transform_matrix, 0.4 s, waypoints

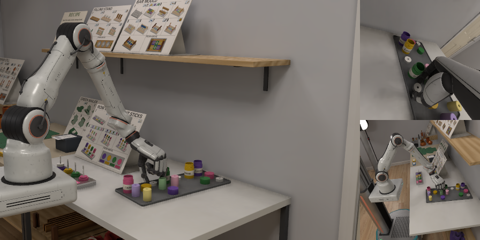R 603 101 26, 0 0 -100, 73 -68 0, 16, tips 22 40 177, 22 93 178, 9 62 105, -14 58 93, -31 56 85. Base. Camera -337 -1416 626, 57 80 -19, 82 -58 1
matrix: 0.680 0.733 0.002 0.603 0.733 -0.680 -0.005 0.101 -0.002 0.005 -1.000 0.026; gripper: 0.016; thumb: 0.022 0.040 0.177; index: 0.022 0.093 0.178; middle: 0.009 0.062 0.105; ring: -0.014 0.058 0.093; little: -0.031 0.056 0.085
base: 0.000 0.000 0.000

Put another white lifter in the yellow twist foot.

matrix: 0.680 0.733 0.002 0.602 0.733 -0.680 -0.005 0.102 -0.002 0.005 -1.000 0.032; gripper: 0.013; thumb: 0.022 0.042 0.176; index: 0.022 0.091 0.177; middle: 0.009 0.062 0.104; ring: -0.014 0.058 0.092; little: -0.030 0.056 0.084
